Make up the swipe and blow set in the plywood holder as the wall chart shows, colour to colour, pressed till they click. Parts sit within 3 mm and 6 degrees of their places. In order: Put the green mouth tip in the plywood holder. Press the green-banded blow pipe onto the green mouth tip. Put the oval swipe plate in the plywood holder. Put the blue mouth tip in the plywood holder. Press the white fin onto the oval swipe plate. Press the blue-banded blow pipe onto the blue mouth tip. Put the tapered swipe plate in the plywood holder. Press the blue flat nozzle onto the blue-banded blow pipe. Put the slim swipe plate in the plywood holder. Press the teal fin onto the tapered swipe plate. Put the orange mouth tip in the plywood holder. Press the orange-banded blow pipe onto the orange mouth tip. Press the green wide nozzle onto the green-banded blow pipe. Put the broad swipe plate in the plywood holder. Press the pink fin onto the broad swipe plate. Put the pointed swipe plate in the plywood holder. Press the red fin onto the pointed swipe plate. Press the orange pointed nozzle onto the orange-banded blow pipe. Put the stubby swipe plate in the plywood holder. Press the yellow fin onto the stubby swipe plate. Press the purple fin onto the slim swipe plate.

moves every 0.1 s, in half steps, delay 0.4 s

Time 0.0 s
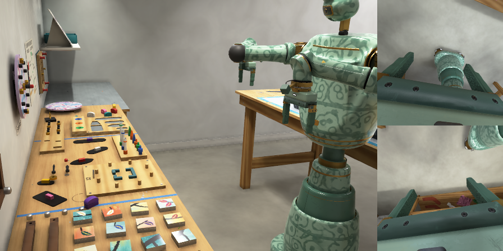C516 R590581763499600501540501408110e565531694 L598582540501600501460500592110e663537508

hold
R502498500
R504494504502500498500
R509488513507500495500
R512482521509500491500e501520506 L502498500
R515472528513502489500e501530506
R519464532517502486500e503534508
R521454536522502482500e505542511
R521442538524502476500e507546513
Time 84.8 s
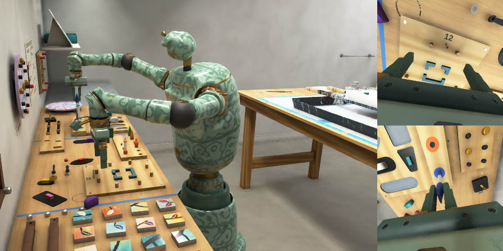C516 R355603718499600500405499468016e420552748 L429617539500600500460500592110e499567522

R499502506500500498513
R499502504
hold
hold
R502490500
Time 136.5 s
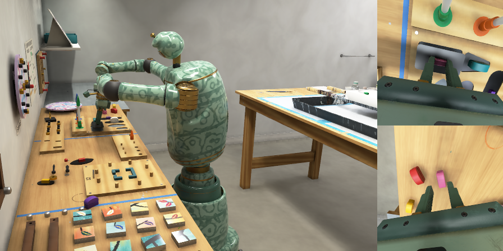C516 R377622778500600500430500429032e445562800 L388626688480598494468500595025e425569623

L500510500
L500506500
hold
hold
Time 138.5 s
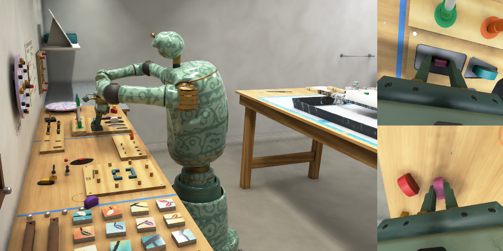C516 R376634777500600500428500430018e444566799 L388631687480598493467500594038e425572623

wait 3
L502498500
hold
L502498500
hold
hold
R501472496 L500464500
R503444486500502500500 L500434492
R509428453500506500500 L505428454500498498500
R512428417500510500500 L510440416503496496487
R513444388500514500500 L511456390503494494500
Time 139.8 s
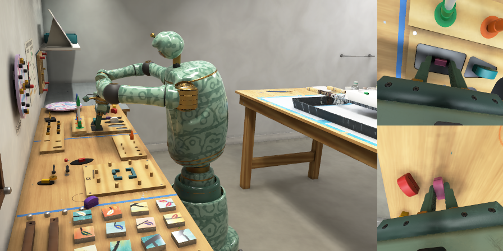C516 R376634777500600500428500430018e444566799 L388631687480598493467500594038e425572623

R515464377500516500500 L513472380501492492500e513484387
R516480373500520500500 L513484378502490492500e519498390
R517490369498522500500e447482449 L513490376502490492500
R519498369498524500500e444488442 L513496376502490490500
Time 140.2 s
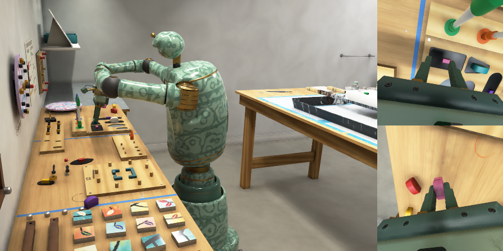C516 R377621768499600500425499433018e443562798 L388617678481598494466499594036e425563614

R519502369498524500500e443494436 L515498377504490491500
R517512369498522500500e442498428 L515502377504488491500
R515514368498520500500e444506422 L513502376502488490500
R516520373498518500500e447512417 L515506377502490490500
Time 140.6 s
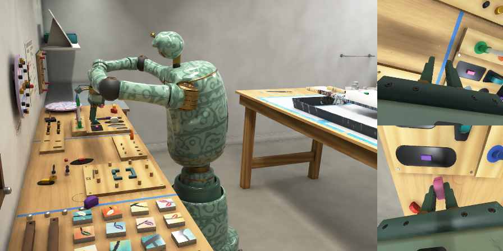C516 R380615744499600501418500443018e433558789 L390613656485599494461499592025e429561589

R515530381498516500500 L515510379503490493500
R512534407498512502500 L513512378503490494500
R510534439498506502500 L513516380503490494500
R503522472 L513524387501492494500
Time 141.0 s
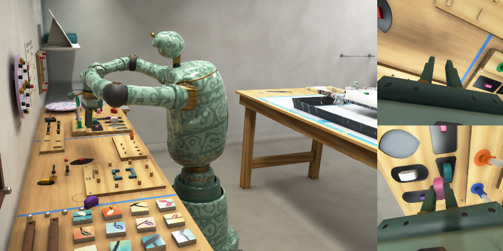C516 R383617713500600501409500460018e420557773 L393613626492600497453499588025e439563569

R501510492 L512532396501494494500
R500500500498500500500 L508540426
L504542460
L503526486
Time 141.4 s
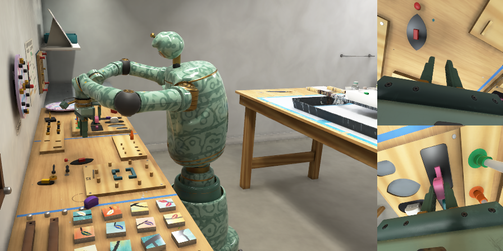C516 R386624693500600501405500468018e412561758 L396616600497600500447499584025e453567553

L501508496
hold
hold
L502498502
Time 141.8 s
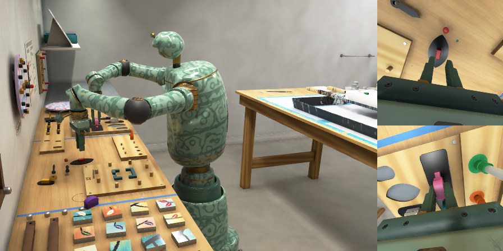C516 R386625691500600500405500468018e412562758 L398624583500600500444500583025e461572547

hold
R503502493
R510504478
R511506476
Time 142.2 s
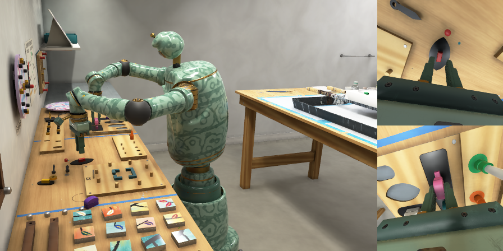C516 R386625692500600500405500468018e412562758 L398625583500600500444500583025e461572547

R507508487
R503512496500502500500
R502516500
R500516500
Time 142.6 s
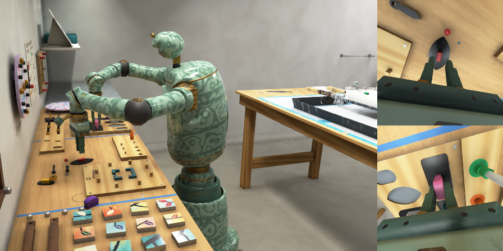C516 R387626689500600500405500468018e411562756 L398625583500600500444500583025e461572547

R500518500
R502520500
R502522500
R502526500
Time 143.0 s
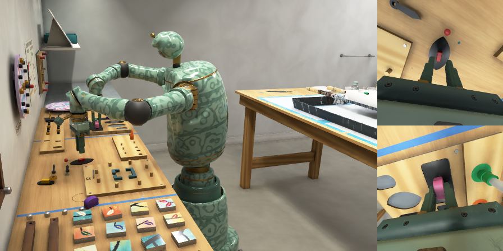C516 R387629688500600501405500469018e411564755 L398625583500600500444500583025e461572547

hold
R502526502
hold
R502528502
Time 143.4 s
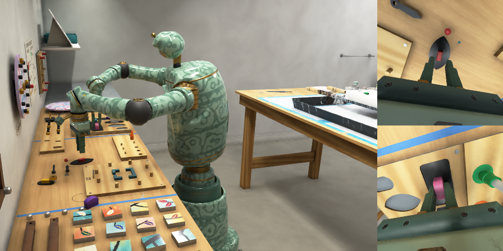C516 R387630688499600501405499469018e411565755 L398625583500600500444500583025e461572547

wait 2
R502512500 L500514500500498500500
R502500502 L500530502500496500500
R502496500 L502538502500496500500
L502534502
L502524500
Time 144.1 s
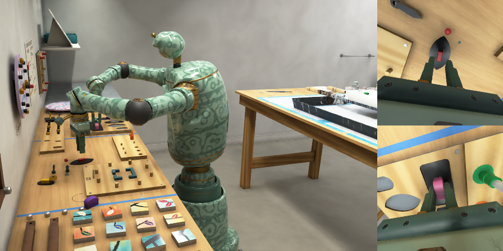C516 R387630688499600501405500469018e411565754 L398625583500600500444500583025e461572547

L502514500
hold
hold
R500500500500500500513 L500498500500500500475
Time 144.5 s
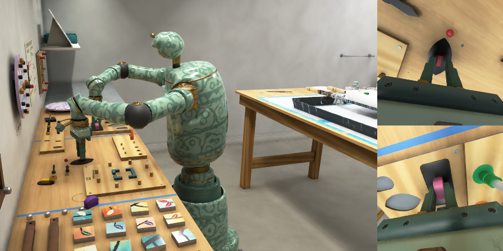C516 R387630688500600501405500469018e411564755 L398632583500600500442500582025e461576547

hold
hold
L502500500
hold
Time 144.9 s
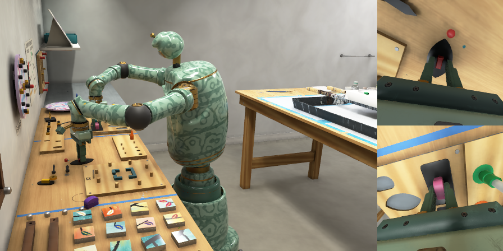C516 R387630688500600501405500469018e411564755 L398634583500600500442500582025e461577547

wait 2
R502464502 L502474500
R502430509500502500500 L505446505
R504426545500522502500 L508434532500502500500
R506446587500546500500 L510438565500504500500
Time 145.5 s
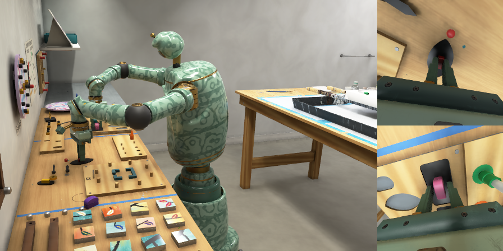C516 R387630688500600501405500469031e411564755 L398634583500600500442500582011e461577547

R503466613498566500500 L510456596498506500500
R504482619498580500500 L511476614498506498500
R505492615500586500500 L511488622500508498500
R506496607500588498500 L513492625502510500500
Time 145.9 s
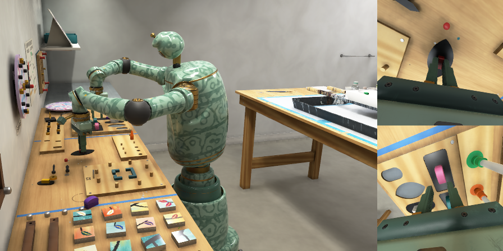C516 R388619691499600500403499475031e413558759 L399625585499600500443499582011e461572547

R505498601500590498500 L515494625502510500500e441492562
R506498599502590500500 L515496625502510500500e442492570
R504500596502588500500 L513498625502510500500e442494581
R504502594500588500500 L513498623502510500500
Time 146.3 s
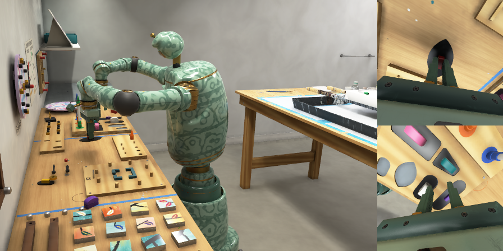C516 R389614718499600499407500537031e423558779 L401619612500600499448501585011e450566556

R504502596500588500500 L513500623502510500500
R506502599500588500500 L513500623502510500500
R505504603500588498500 L513502625502510500500e464500605
R506506609502586498500 L511502624500510502500e471504610
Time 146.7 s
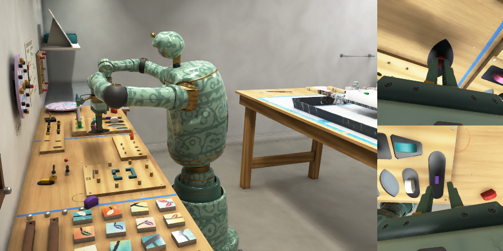C516 R390614739499600500451500587031e435562792 L404618639500600499454501589011e437564572

R504512617502582500500 L511506622502510502500
R506518617502572500500 L513506623502510500500
R506528589500550500500 L512510620502508500500
R502534551500526500500 L511516612502506502500
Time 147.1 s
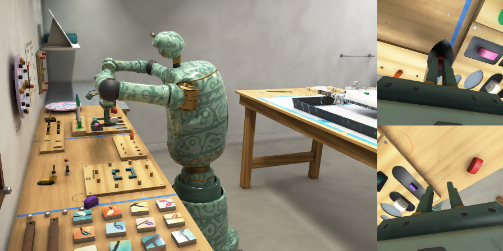C516 R390615761500600500515500599031e448566802 L407618666501600499461501592011e427562593

R502524523502510500500 L507528581
L504534545502502500500e506534546
L501522518
hold
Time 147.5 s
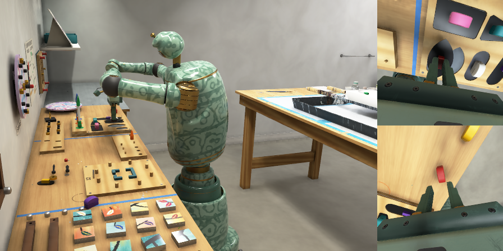C516 R392620783500600500558500582031e458570807 L410621692500600499467501594011e425563619

R500500498
hold
hold
hold
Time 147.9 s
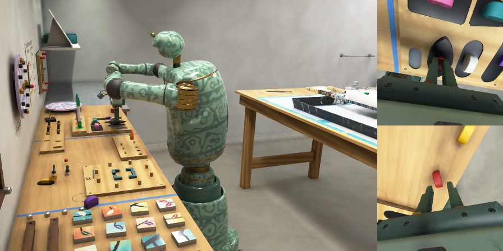C516 R392622784500600500560500580031e460570807 L411626701500600500468500595011e426568631

hold
L498500498
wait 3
L502506500
L502512502500498500500
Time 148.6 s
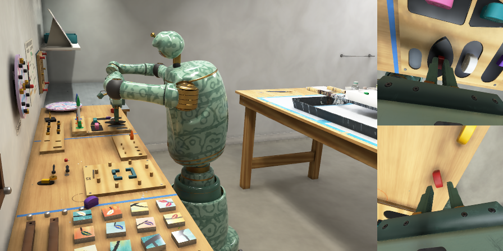C516 R392622784500600501559499580031e459570807 L410626701500600500468500595011e426568630

L502516502
L500516500
L500512500
L500510498
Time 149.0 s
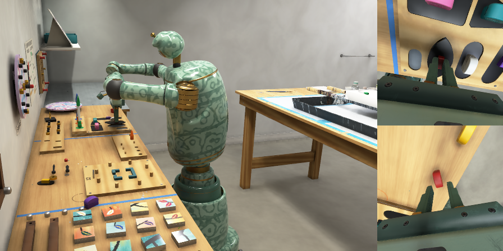C516 R392622784500600501559499581031e459570807 L410627701500600500468500595011e426569630

L502508498
L502506500
L502504500
hold
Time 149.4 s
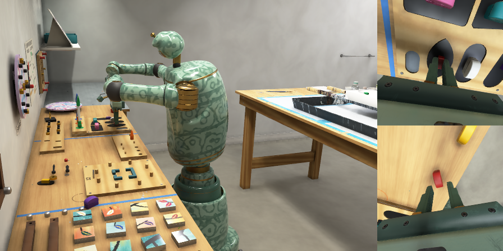C516 R392622784500600501559499581031e459570807 L410630701500600500467500594011e426571631

hold
R496518497 L500500500
R493540497500502500500 L500498500
R494550499
R498548500498500502500
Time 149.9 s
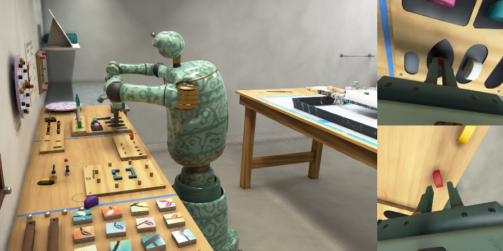C516 R392622784500600501559499580031e459570807 L410631701500600500467500594011e426572631

R500534498 L502498498
R502518498
R502506498
hold
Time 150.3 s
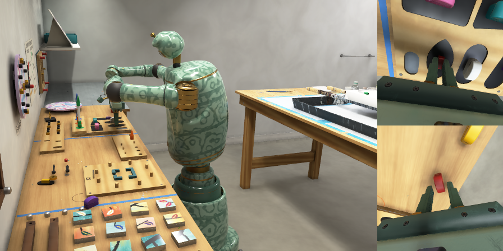C516 R390629784500600501560499580031e458571807 L410631701500600500467500594011e426572631

hold
R500498500500500500469 L502498500500500500513
hold
hold
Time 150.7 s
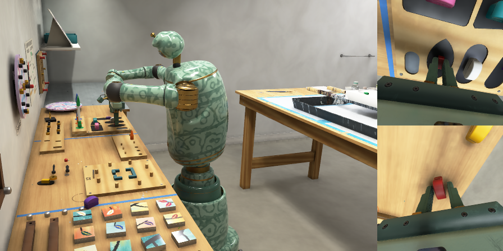C516 R391634783500600500560500580031e458572807 L410631701500600500467500595011e426572631

hold
hold
hold
hold
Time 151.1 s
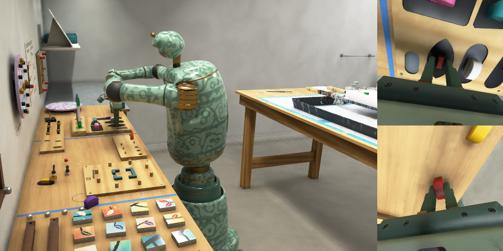C516 R390634784500600500560500580018e458572807 L410631701500600500467500595024e426571631

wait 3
R502472500 L502464500500500500506
R503444493 L499432494
R514430460500492500500 L493430454
R524432425502482500500 L484446411500498502500
R532448398502470498500 L479462384e493482389
R537470383500462498500e468482488 L479476374500500500500
R538486377498456498500 L478484372
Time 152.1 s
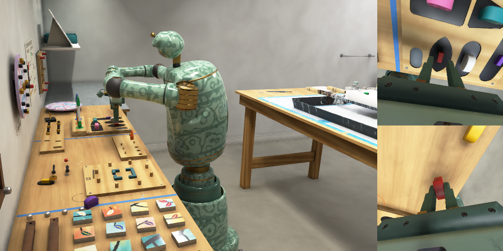C516 R391627782499600499559501580018e459571807 L410622700500600500468500595030e426567630

R538490375498450500500 L478486372
R540498375498448500500 L478488370
R540502375498448500500 L478490370
R540508375498448498500 L478492372e539514402
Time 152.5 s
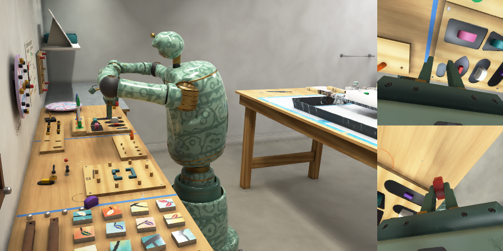C516 R397617760500600501539500592018e455569805 L406615675499600500467499594030e425562608

R540512375498452498500 L478494370
R538518377498458500500 L478498370
R539522383498464500500e424502418 L478496370
R531530410498474500500e442504428 L478498370
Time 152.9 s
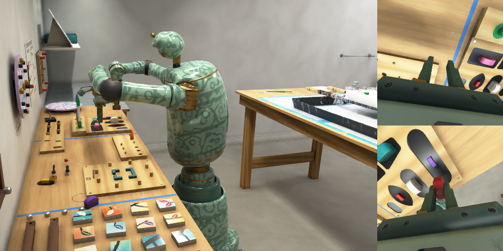C516 R404617737499600501507500600018e442565798 L401612651499600500467499594030e431561585

R519532441498484500500 L480500372
R510522471 L479504376
L480508382
R502500498 L485518410
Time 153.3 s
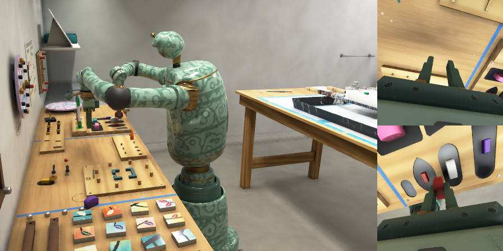C516 R413621709500600501473499596018e425565782 L395611620499600501467499594030e441564566

L491524441
L495518473
L500506492
hold
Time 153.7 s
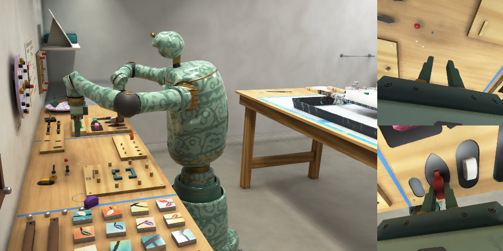C516 R414625704500600500469500595018e420566775 L391612597499600501467499594030e451568555

hold
hold
hold
L500498502
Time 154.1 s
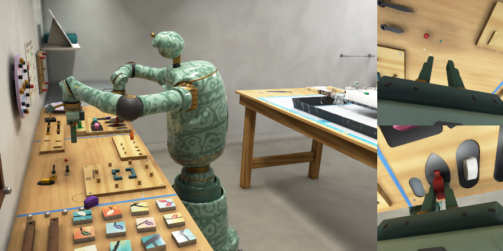C516 R414625703500600500468500595018e420566775 L390616588499600500467500594030e453570553

hold
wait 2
R493500497
R477504492
R473508491 L500500500
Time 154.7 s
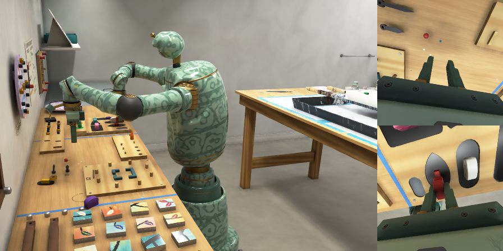C516 R414625703500600500468500595018e420566775 L390616589499600500467500594030e453570553

R487508495
R498510500
R502514500
R502518500
R500520500
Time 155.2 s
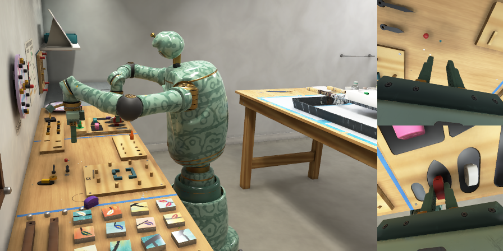C516 R411626702500600500468500595018e419567773 L390616589499600500467500594030e453570553

R500518500
R502518500
R502522500
R502524500
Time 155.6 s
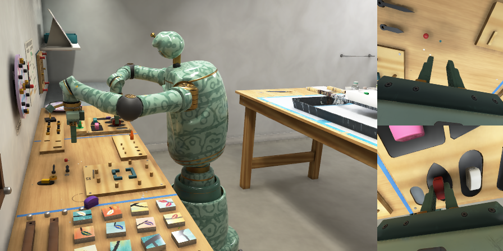C516 R410629702500600500468500595018e418568773 L390616589499600500467500594030e453570553

hold
hold
hold
hold
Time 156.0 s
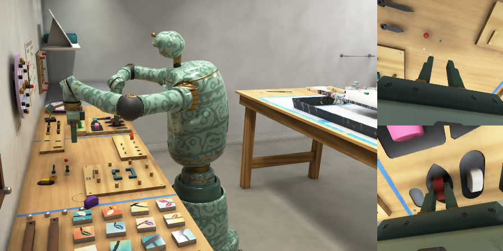C516 R410630702499600500469500595018e418569773 L390616589499600500467500594030e453570553

R502508500
R502498500500500500513
R502494500
hold
hold
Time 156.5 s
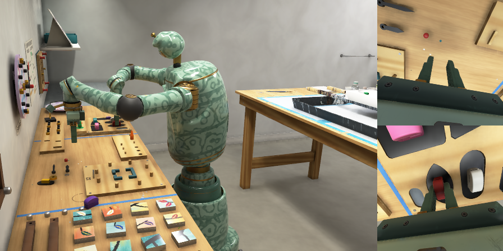C516 R410630702500600500469500595018e418569773 L390616589499600500467500594030e453570553

R500494500
R500468500
R503440494500502498500
R518430471500506498500
